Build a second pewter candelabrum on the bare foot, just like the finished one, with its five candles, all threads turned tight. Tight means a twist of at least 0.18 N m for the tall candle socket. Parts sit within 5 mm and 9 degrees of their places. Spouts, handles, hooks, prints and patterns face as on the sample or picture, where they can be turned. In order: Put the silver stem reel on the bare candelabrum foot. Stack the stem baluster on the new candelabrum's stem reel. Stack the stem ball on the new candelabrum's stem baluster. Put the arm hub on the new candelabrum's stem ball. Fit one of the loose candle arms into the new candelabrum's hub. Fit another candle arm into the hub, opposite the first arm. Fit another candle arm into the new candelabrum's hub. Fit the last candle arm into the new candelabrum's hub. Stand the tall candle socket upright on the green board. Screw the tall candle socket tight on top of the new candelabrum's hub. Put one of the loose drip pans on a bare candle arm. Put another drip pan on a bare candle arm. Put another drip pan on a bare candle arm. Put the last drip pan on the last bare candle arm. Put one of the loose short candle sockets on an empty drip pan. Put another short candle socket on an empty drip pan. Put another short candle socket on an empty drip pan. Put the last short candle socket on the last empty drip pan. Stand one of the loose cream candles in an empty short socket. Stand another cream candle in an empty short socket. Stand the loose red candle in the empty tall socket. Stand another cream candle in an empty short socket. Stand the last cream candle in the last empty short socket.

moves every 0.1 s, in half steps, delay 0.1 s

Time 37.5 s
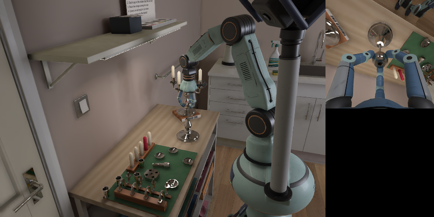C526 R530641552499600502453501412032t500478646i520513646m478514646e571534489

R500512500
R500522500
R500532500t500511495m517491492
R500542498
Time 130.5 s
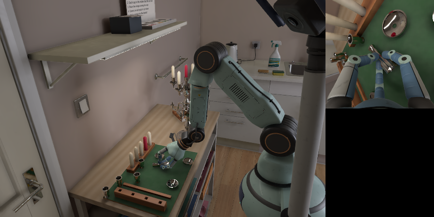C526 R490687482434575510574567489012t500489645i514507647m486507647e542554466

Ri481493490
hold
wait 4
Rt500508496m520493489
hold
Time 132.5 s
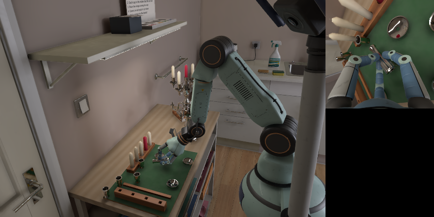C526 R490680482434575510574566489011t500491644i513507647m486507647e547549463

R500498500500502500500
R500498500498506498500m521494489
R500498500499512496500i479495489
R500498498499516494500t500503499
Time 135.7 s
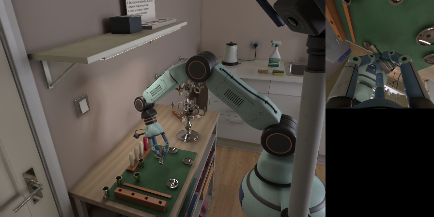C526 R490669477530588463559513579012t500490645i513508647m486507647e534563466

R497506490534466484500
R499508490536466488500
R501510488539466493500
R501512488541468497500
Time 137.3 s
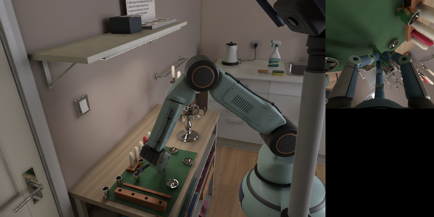C526 R490679473508572568501431573012t500490645i513508647m486507647e528558431

R502500500
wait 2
R500502500496500503500
R500506502491500507500
R502506502491500507500
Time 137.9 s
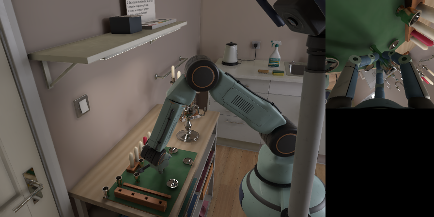C526 R490679472508573568502432573012t500490645i513508647m486507647e528558432

R502508500493500505500
R500510498496500503500
R500510500
R500498500500500500500
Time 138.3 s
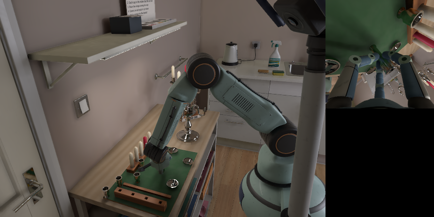C526 R490681473505577564505436577012t500490645i513508647m486508647e529557433

Rm523495488
Ri479494488
hold
hold
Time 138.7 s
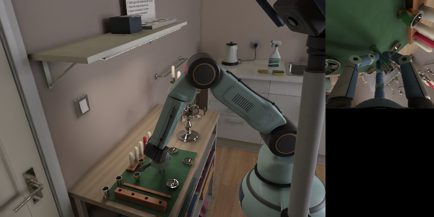C526 R490681473505577564505436577012t500490645i513508647m486508647e529557433

hold
R500500500i485495492m515495492
Rt500501500i495499498m505499498
Rt500499500i501501500m499501500
Rt500496500i503502500m497502500
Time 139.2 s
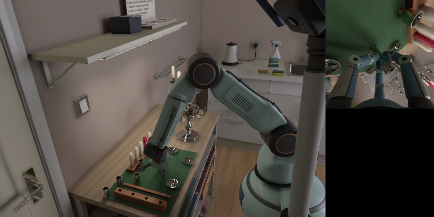C526 R490681473505577564505436577013t500490645i514508647m485507647e529557433

Rt500493500i504503500m496503500
Rt500482501i513508499m488508499
Ri511506500m490507500
Rt500488501i508504500m493505500
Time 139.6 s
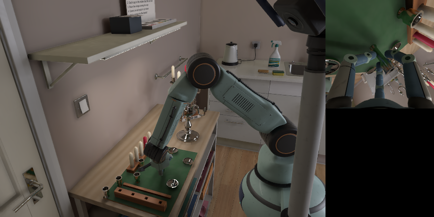C526 R490681473505577564505436577032t500478645i521513647m478512647e529557433

hold
Rt500498501
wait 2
R499488490t500499500
R498474480
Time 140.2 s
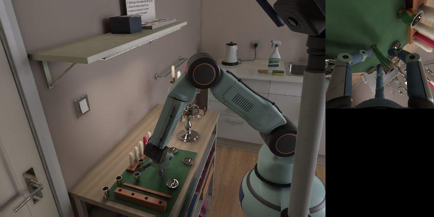C526 R490681473505577564505436577045t500470647i526515647m474515647e529557433

R498462469498500500500
R498456466496496498500
R501462476489482489500
R505472489480468479500
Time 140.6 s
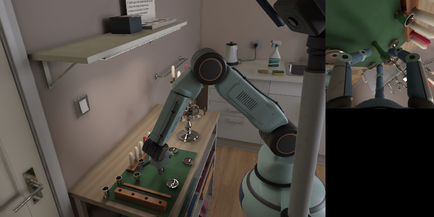C526 R490673467504578563503437578045t500469647i526515647m474515647e534552430

R510476499473458475500
R511474505469452474500
R508476513469448476500
R504480521468446478500
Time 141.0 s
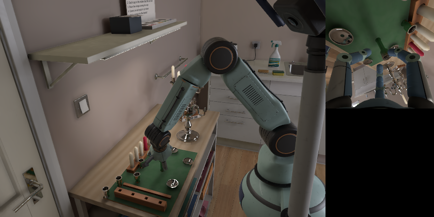C526 R491668465502587549470454583045t500469647i526515647m474515647e543544434

R499486526468446482500
R497490528468448484500
R495496528467448486500
R493502527467448490500
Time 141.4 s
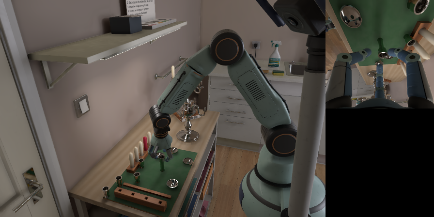C526 R492665470500596528434479572045t500469647i526515647m474515647e549540441

R493506523471454492500
R494506517476462495500
R497506512480470498500
R499504508486478500500
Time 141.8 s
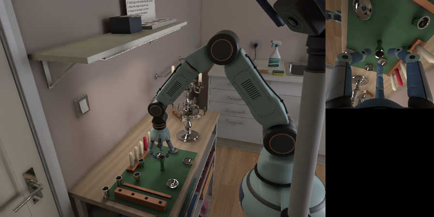C526 R490665474500600507412497548045t500469647i526515647m474515647e548542448

R500504504
R500502502498496500500
hold
hold
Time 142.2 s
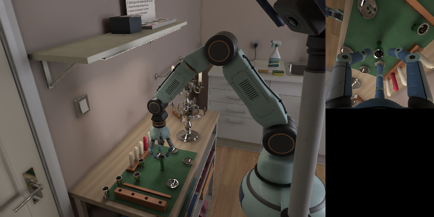C526 R490666475500600500408500539045t500469647i526515647m474515647e548543450

R502520498t500505500i495498500m505497500
R502538498
R500540500t500505500i495497500
R500534500t500505500i495497500m505497500
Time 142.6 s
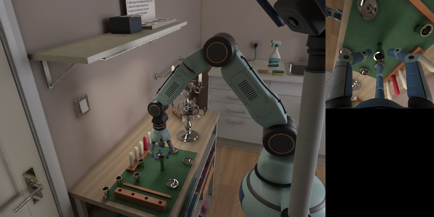C526 R490670475500600500408500539039t500472647i523514647m477514647e546545451

R500520500t500505500i496497500m505497500
Rt500505500i495497500m505497500
Rt500505500i495497500m505497500
Rt500501500i495497500m501499500
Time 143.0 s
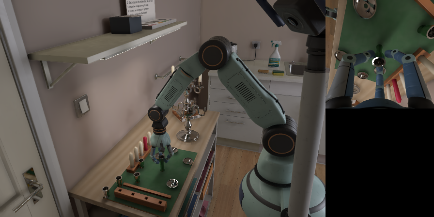C526 R490675475500600500408500539027t500478647i518511647m481511647e543547452

Rt500501499i499499499m502498499
Rt500506497i493496496m509495495
Rt500511496i489494494m514492493
Rt500511496
